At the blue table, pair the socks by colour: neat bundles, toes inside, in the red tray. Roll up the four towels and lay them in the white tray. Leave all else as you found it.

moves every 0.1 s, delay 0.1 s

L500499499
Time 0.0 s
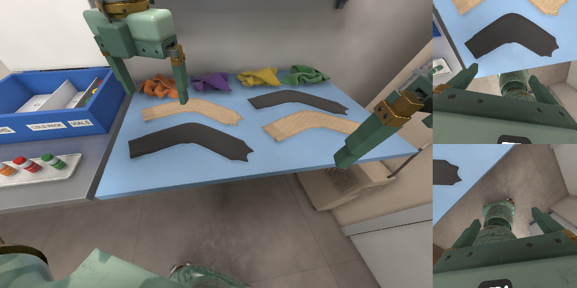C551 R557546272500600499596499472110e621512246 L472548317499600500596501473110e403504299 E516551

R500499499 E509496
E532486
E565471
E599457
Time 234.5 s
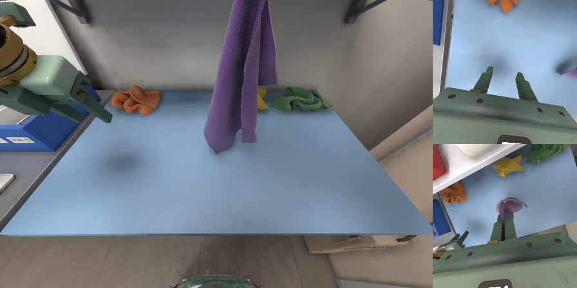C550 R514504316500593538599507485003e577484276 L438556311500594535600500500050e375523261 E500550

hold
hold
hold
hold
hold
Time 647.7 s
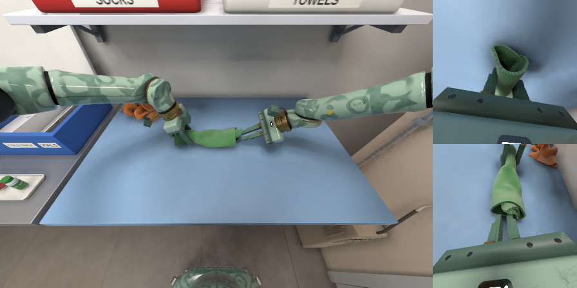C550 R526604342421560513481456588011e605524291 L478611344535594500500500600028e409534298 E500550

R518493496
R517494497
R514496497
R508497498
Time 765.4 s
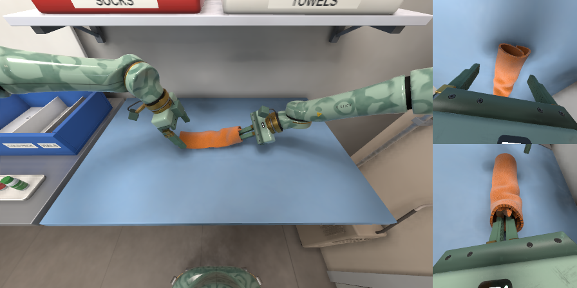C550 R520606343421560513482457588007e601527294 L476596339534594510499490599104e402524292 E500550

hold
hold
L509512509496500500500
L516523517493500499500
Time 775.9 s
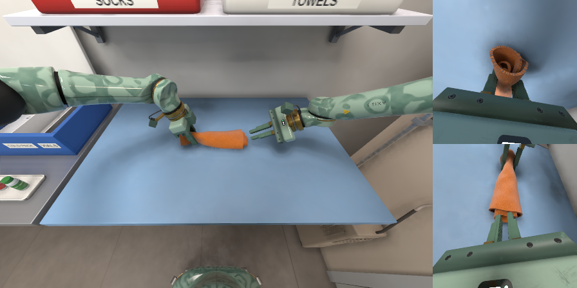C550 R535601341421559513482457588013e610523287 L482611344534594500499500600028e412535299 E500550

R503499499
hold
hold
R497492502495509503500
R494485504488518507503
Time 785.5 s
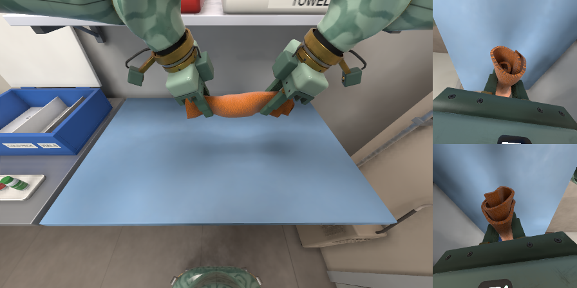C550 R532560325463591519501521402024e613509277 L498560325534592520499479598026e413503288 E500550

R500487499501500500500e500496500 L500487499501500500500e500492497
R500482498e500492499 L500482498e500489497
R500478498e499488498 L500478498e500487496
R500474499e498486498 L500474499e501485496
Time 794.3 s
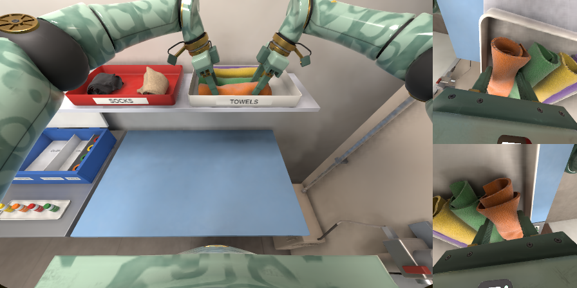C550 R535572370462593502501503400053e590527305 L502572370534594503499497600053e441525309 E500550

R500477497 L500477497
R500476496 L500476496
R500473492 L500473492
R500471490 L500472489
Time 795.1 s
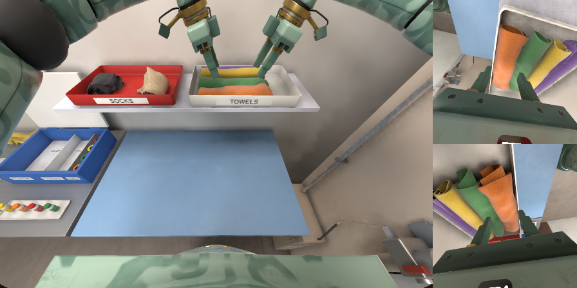C550 R535555366462593502500503400056e589518303 L502555366534594504499497600056e441516306 E500550

hold
hold
hold
L501499499
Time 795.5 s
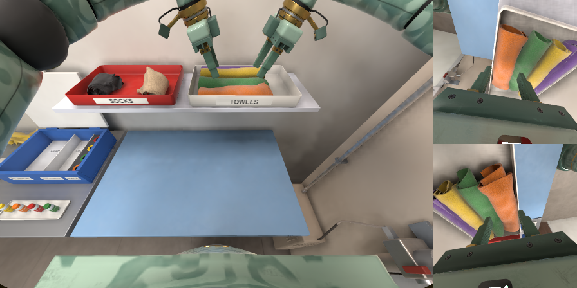C550 R535556366462593502500502400056e589518303 L502556366534594503499497600056e441516306 E500550

hold
hold
hold
R499498492502500500500 L485499497501501495500
R498497486503500500500 L470498496502501490500
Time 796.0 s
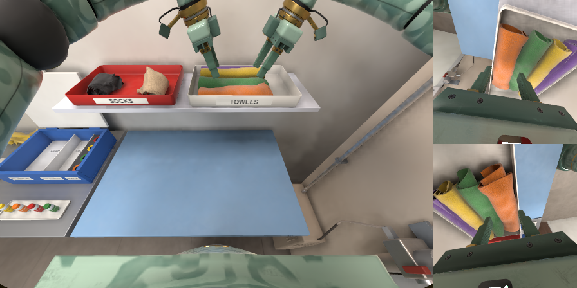C550 R535556366462593502501502400056e589518303 L502556366534594503499497600056e441516306 E500550

R496496484504500500500 L461496494502501487500
R496496484504500500500 L462496494502501487500
R498497484503500500500 L464496494502501488500
R499498484503500500503 L465497494502502488503
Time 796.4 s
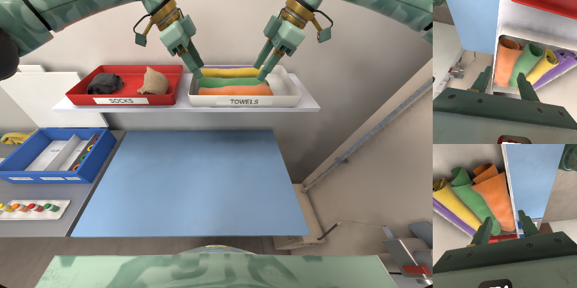C550 R534555360462592507500508400056e597518299 L488554364549587506499494600056e419519304 E500550

R498497484503499500500 L464497494502502488500
R497496484504499500500 L463497495501501488500
R497497484504500500500 L463496495501501488500
R498497484503500500500 L464496494502502488500
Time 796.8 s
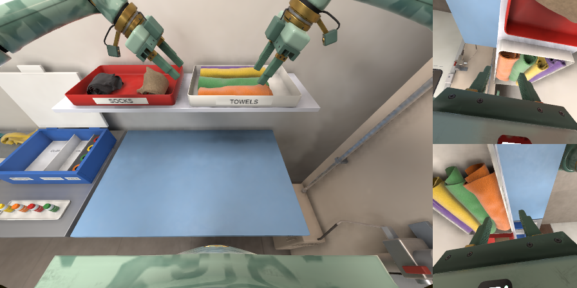C550 R533554355462592511501512401059e602518296 L475554362562578508500491600059e401526297 E500550

R498497484503500500500 L464496494502502488500
R498497484503500500500 L464496494502501488500
R498497484503500500500 L464496495502501487500
R498497485503500500500 L466496495501501488500
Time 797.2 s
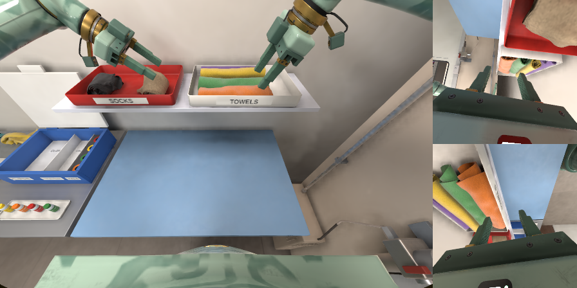C550 R532553347463591517501518402059e607518293 L457552360576564509499487599059e389533289 E500550

R498498490 L478497497501501493500
hold
hold
hold
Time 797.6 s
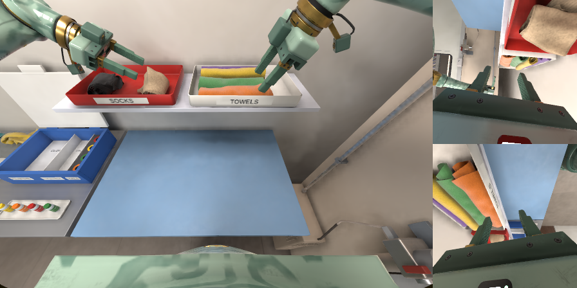C550 R531552343463591520501521402059e609517291 L448551358583555509499485599059e385536285 E500550

hold
hold
B502500500
B506500500
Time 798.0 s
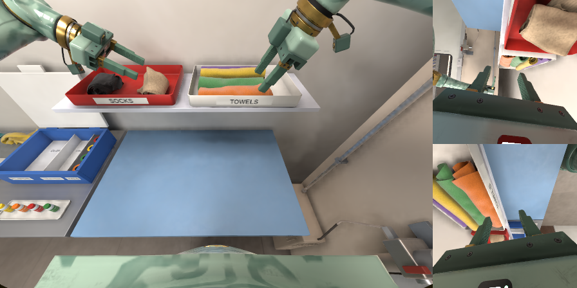C550 R531552343463591519501521402059e609517291 L448551358583555509499486599059e385536286 E500550

B511500500
B516500500
B520500500
L500500500 B521500500
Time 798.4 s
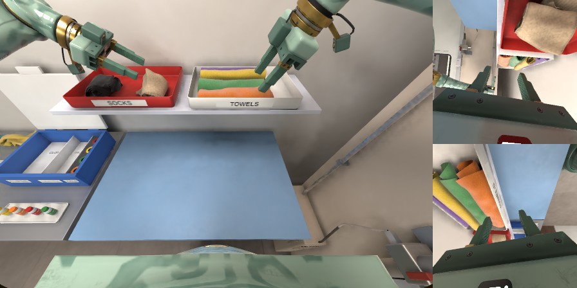C550 R531552343463591519501521402059e609517292 L448551358583555509499486599059e385536286 E500550

B521500500
B519500500
B515500500
B510500500
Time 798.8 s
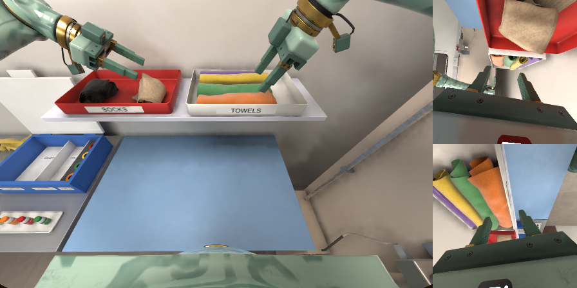C550 R531552343463591519501521402059e609517291 L448551358583555509499486599059e385536285 E500550

hold
hold
hold
hold
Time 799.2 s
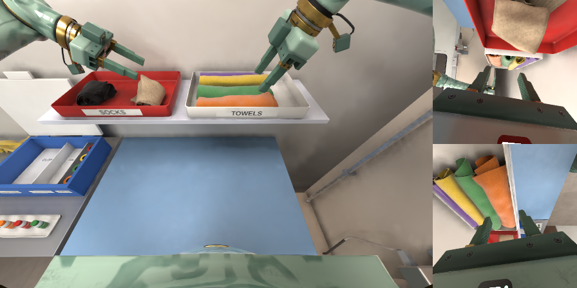C550 R531552343463591519501521402059e609517291 L448551358583555509499486599059e385536285 E500550

hold
R502500514502500500497 L519500507502499505497
R504499527503500500500 L537500513504498510500
R506500534504500500497 L547500517504497513500
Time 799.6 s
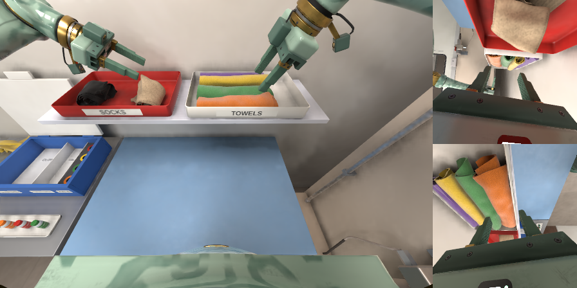C550 R531552345463591520501522402056e609518292 L451551359581557510499485599059e386536287 E500550

R506501535504500500494 L547500518504497513494
R505500535504500500500 L546500518505497513500
R504500534504500500497 L544500518505497513500
R504503533 L543503520504497512500
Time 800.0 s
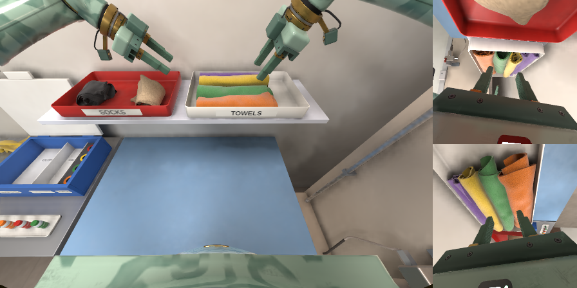C550 R533552360462589524501526404050e603518296 L470551367569571516499479598050e399529296 E500550

R503506533 L541506523504497511495
R502508534 L540508526503496511500
R501507534501501500495 L538509526503496511497
R502507533 L538509525503496511500
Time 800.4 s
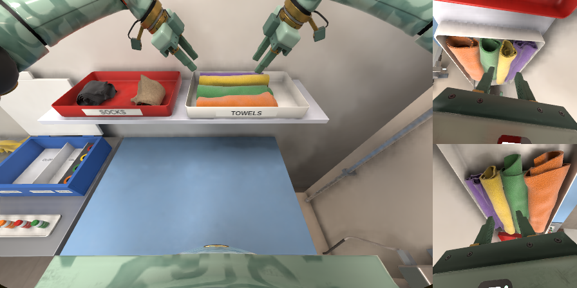C550 R535554374462589526501528404047e594520301 L487554377556580521499475597045e419524305 E500550

R502507530501500500500 L536508524503497510500
R501505518 L524504515503498506500
R500502507
L499499500
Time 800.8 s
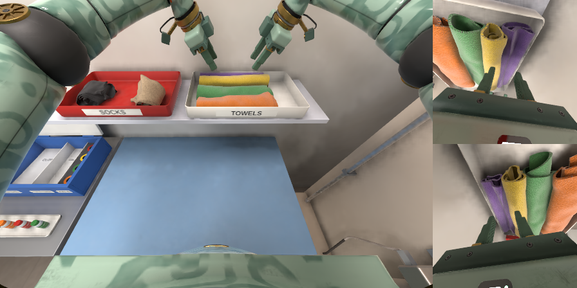C550 R535557386462589526501528404042e582522306 L501557386544586526500472596042e443523308 E500550

hold
hold
hold
R502499500 L502500501
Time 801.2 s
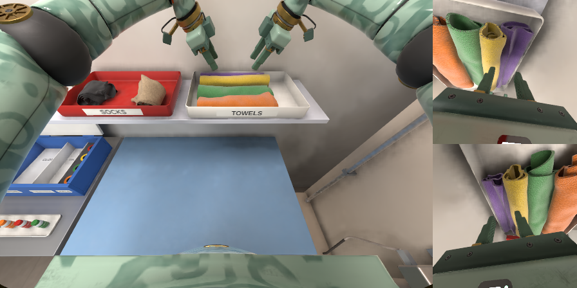C550 R535557387462589526501529404042e582523306 L501557386544586527499471596042e444523308 E500550

R501499500
hold
hold
hold
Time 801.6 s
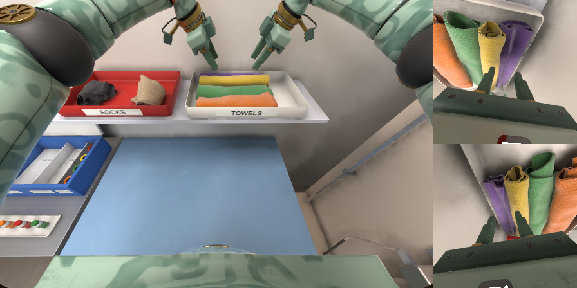C550 R536557387462589526501529404042e582523306 L501557386544586527499471596042e445523308 E500550

R500509505501500500494 L499509507504501498494
R499519510502500500500 L498519514507502496500
R498525512 L497525515505501496500
R499523510 L498524511
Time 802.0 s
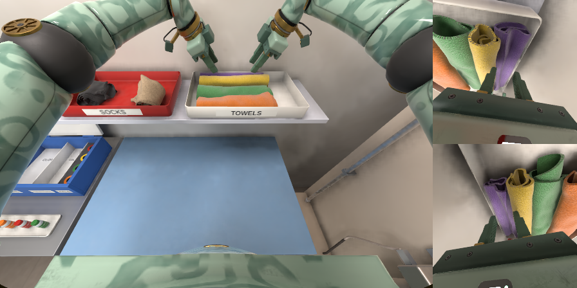C550 R535561389462588527501530405036e581525307 L501561389546583530500466594036e442526309 E500550

R500519501498500500500 L500519502498500500500
R501515493495501500500 L501514493495500500500
R501513490494501500500 L501512490494500500500
R499513492495500500500 L499513492495500500500
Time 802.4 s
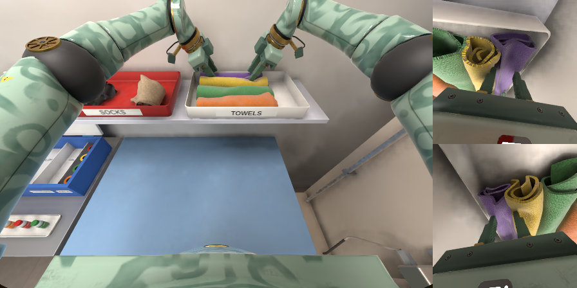C550 R535570390462589525501527404036e579529308 L500570391548583528499468595036e443531310 E500550

R499514495496500500500 L499514495496500500500
R500514498497500500500 L500513498497500500500
R501509499 L500508499
R501504500
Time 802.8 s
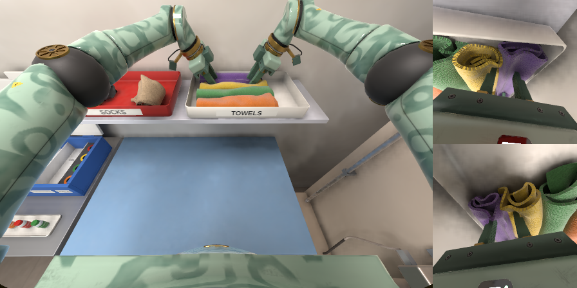C550 R535576388462591519500521402036e578532309 L501576389548585523499474597035e444534311 E500550

hold
hold
R501489500502500499500 L499491499502500501500
R501477499504500499500 L499480497504500501500
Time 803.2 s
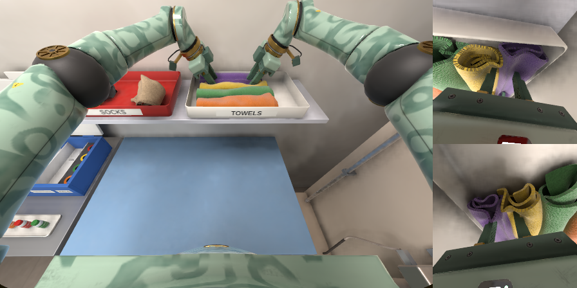C550 R535576388462590519501521402036e578532309 L501576389548584523499474597035e444534311 E500550

R500472498505500499500 L499474496504500501500
R499473496504499499500 L500474496504500500500
R500474497504500500500 L500474497504500500500
R500477498504500500500 L500477497503501500500
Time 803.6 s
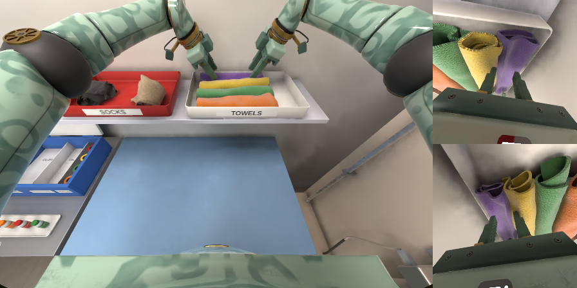C550 R535566387463590524501526403036e581527307 L500567388547584528499469595036e439529310 E500550

R500486498 L500485498502500500500
R500494499
hold
hold
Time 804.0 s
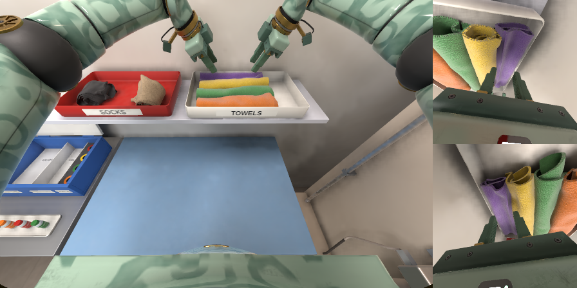C550 R535560387463589527501530404036e583524306 L500560387547583530499466594036e438525309 E500550

hold
hold
R499499498 L499499498
hold
L499499499
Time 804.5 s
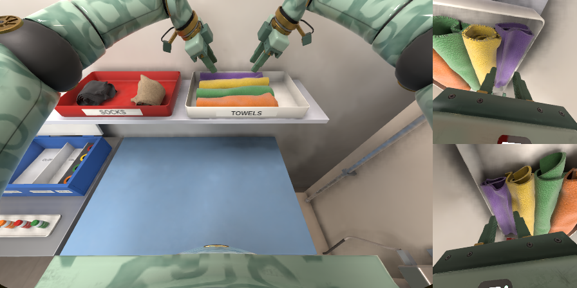C550 R535560387463589527501529404036e583524306 L500560387547583530499466594036e437525309 E500550

L500499499
hold
hold
R499502502498504505500 L500502502498496496500
R499505505497508510497 L501504505495492493497
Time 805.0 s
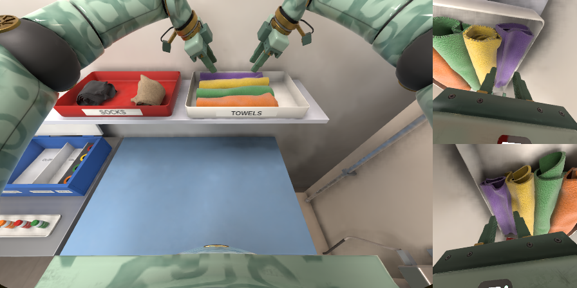C550 R535560386463589527501529404036e583524306 L500560387547583530499466594036e437525309 E500550

R500507507496510512500 L501506507494490492500
R500506507497510513500 L502506507494489492500
R500506506497510513500 L502506507494489492500
R499506506497510512497 L502505506494490491497
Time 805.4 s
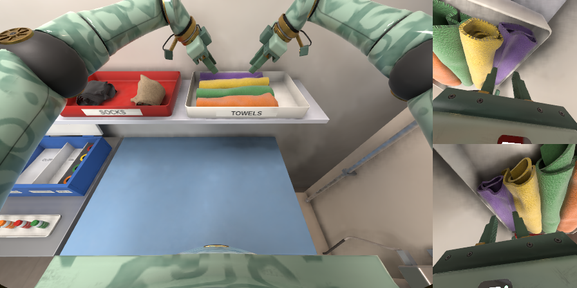C550 R535563389451583529482523404033e585528307 L500563390553579531480476595033e437528309 E500550

R500506507496510512500 L501506506495490491500
R500507506497510512500 L500506507495490492500
R500511504498506508500 L500510505497493495500
R500514502 L501514502
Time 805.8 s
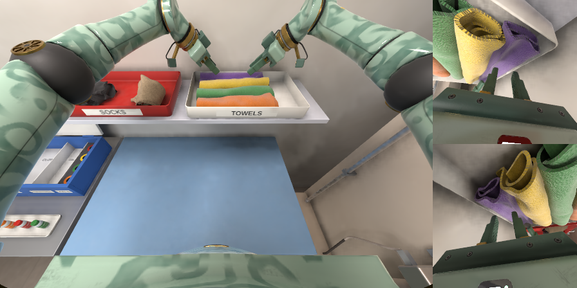C550 R534566392442575532466513407030e588534307 L501566393557575533465487593030e438532310 E500550

R500516501 L500516501
R499515500 L500515500
R500509500 L500509500
hold
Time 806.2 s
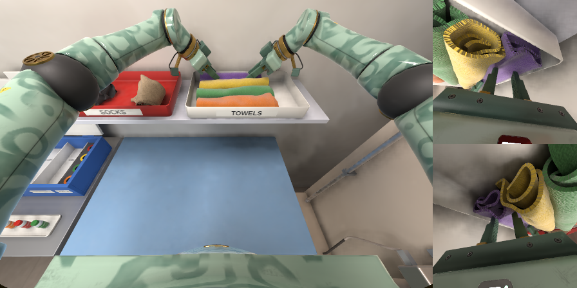C550 R534572393442575532465513407030e589538307 L501572393558575533464487592030e437536310 E500550

L500500499
hold
hold
R500501500 L500501499
R500502499 L500501499
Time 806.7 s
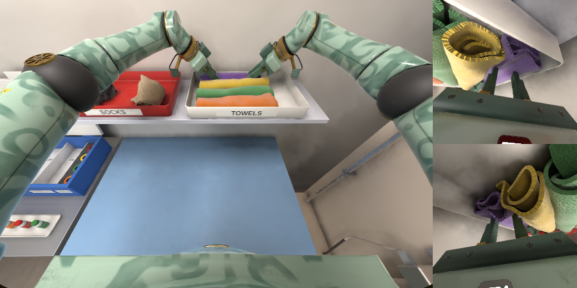C550 R534573393442575532465513407030e589539307 L501573393558575533464487592030e437536311 E500550

L500501499
R501501500 L500501500
R500501500 L500502500
R500502500 L500502500
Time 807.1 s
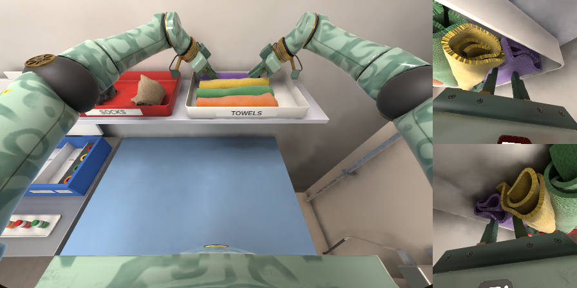C550 R535573393442575532465513407030e589539307 L501573393557575533464487592030e437537311 E500550

L500502499
R500501499
R500501499 L500501500
R500502500 L500501500
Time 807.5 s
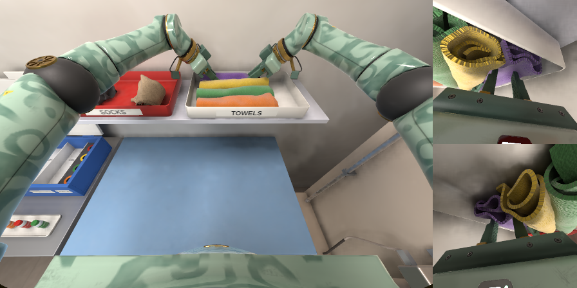C550 R534574393442575532465513407030e589539307 L501574393558575533464487592030e437537311 E500550

L500502500
R500501500500500499496 L500502500500500500496
R500502500
L500501499
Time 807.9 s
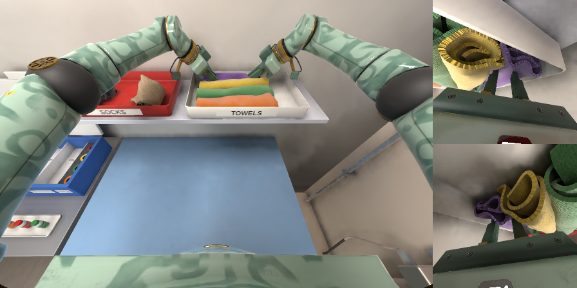C550 R534574393442575532465513407027e589539307 L501575393558575533464487592026e437538311 E500550

L500502500
R500502500
L500501500
L500502500
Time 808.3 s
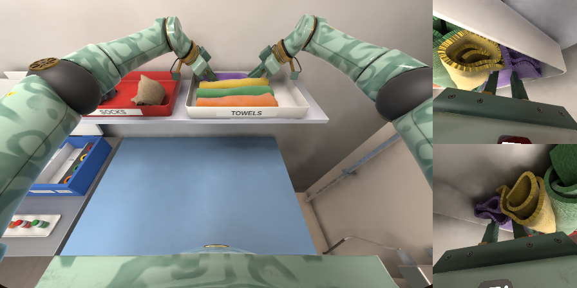C550 R534575393442575532465513407026e589540307 L501575393558575533464487592026e437538311 E500550

R500502500500500500500
L500502500
hold
R500502501 L500502500
R500503501
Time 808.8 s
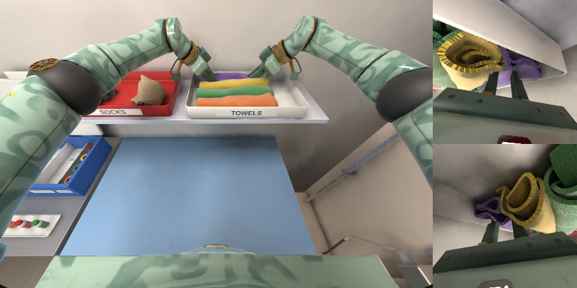C550 R534575393442575532465513407026e589540307 L501576393558574534464487592026e437538311 E500550

L500503500
R500502500
hold
hold
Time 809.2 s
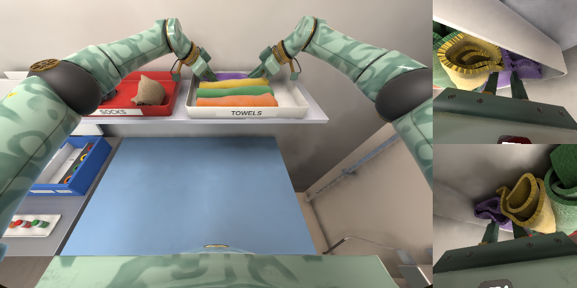C550 R534575393442575532465513407026e589540307 L501576394558574534464487592026e437539311 E500550

R500503501
L500503500
hold
R500502500
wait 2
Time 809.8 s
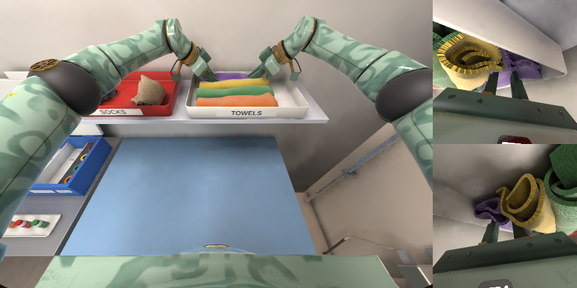C550 R534575393442575532465513407026e589540307 L501576394558574534463487592026e437539311 E500550

R500503501
hold
hold
L500504500
hold
L499503500
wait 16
R500503500
hold
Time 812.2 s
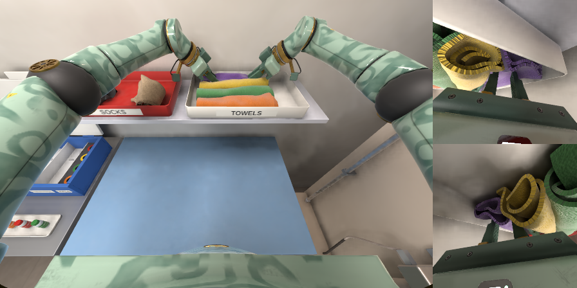C550 R534575393442575532465513407026e589540307 L501576394558574534463487592026e436539311 E500550

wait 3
R500503501
R500503501500500500496 L500504500499500501496
hold
L500503500
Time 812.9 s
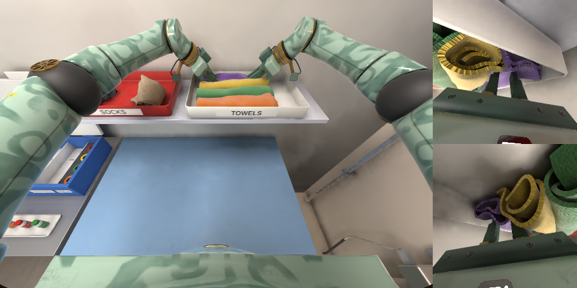C550 R534575393441574532465513407023e589540307 L501576393558574533463487592022e437539311 E500550

hold
R500503501500500499495 L499503501500500501496
hold
R500503501500500499495 L499503501500500500495
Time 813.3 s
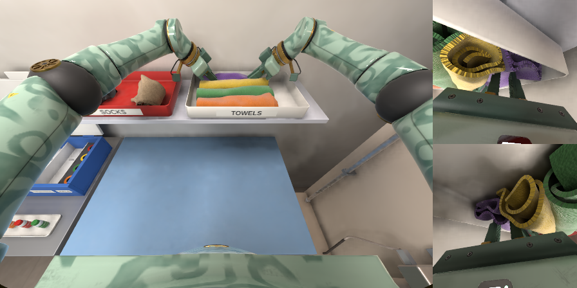C550 R534575393442574532465513407019e589540307 L501576393558575533464487592019e437539311 E500550

hold
R500502501500500499492 L499503501500500501493
R500503501500500499492 L499503501500500501493
L499503501500500501495
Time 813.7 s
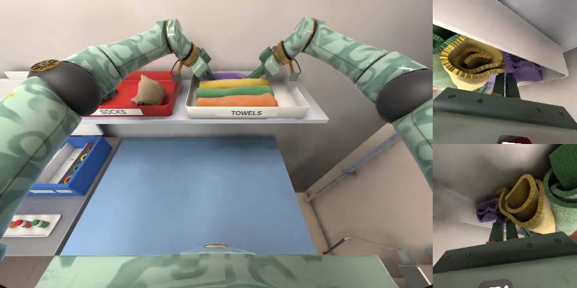C550 R534575393442575533465513407007e589540307 L501577393558575533464487592005e437539311 E500550

R500503501
hold
hold
L500503501
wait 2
R500504501
L499504501
R500503501
L500503501
